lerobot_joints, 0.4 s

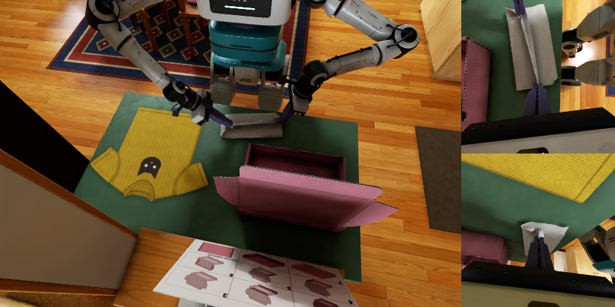R joints 102 29 -137 106 -26 20 95, 375 -5 38, -13 66 -74, -98 -19 0, 2. L joints 41 69 -61 134 71 -72 -19, 316 202 34, 5 -27 -96, -98 -20 0, 2. Torso joints 327. Base. Camera 968 180 903, -46 -15 -87, -22 97 -5
{"right_j1.pos": 101.7, "right_j2.pos": 29.0, "right_j3.pos": -137.3, "right_j4.pos": 106.2, "right_j5.pos": -25.7, "right_j6.pos": 20.4, "right_j7.pos": 94.7, "right_grip.pos": 2, "left_j1.pos": 40.7, "left_j2.pos": 69.3, "left_j3.pos": -61.4, "left_j4.pos": 133.7, "left_j5.pos": 71.1, "left_j6.pos": -72.5, "left_j7.pos": -19.0, "left_grip.pos": 2, "t1.pos": 326.9, "forward.pos": 0.0, "left.pos": 0.0, "turn_left.pos": 0.0}

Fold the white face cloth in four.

{"right_j1.pos": 101.4, "right_j2.pos": 29.0, "right_j3.pos": -138.4, "right_j4.pos": 107.2, "right_j5.pos": -26.2, "right_j6.pos": 18.9, "right_j7.pos": 94.6, "right_grip.pos": 0, "left_j1.pos": 39.4, "left_j2.pos": 69.6, "left_j3.pos": -62.3, "left_j4.pos": 134.4, "left_j5.pos": 69.1, "left_j6.pos": -71.7, "left_j7.pos": -18.3, "left_grip.pos": 0, "t1.pos": 326.9, "forward.pos": 0.0, "left.pos": 0.0, "turn_left.pos": 0.0}
